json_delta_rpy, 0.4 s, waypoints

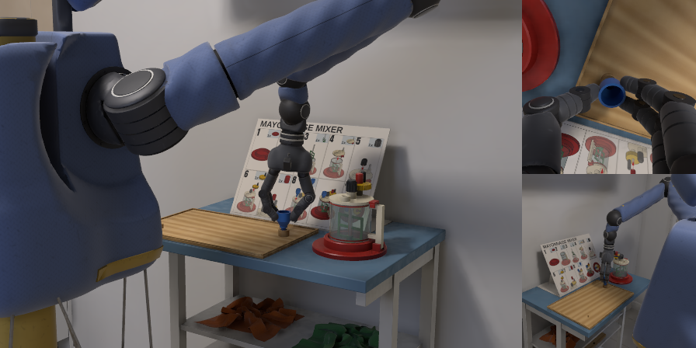R 583 -155 68, -4 7 -100, -50 86 8, 24, tips 0 -23 176, 15 24 178, -15 24 178. Camera -806 -1283 514, 74 64 -19, 66 -75 0

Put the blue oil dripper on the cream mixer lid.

{"arm": {"position": {"x": 0.3, "y": -2.2, "z": 32.2}, "grip": 0.07, "thumb": {"thumb_x": 0.0, "thumb_y": 11.8, "thumb_z": -4.0}, "index": {"index_x": 0.0, "index_y": -8.8, "index_z": -2.9}, "middle": {"middle_x": 0.0, "middle_y": -8.7, "middle_z": -2.6}}}
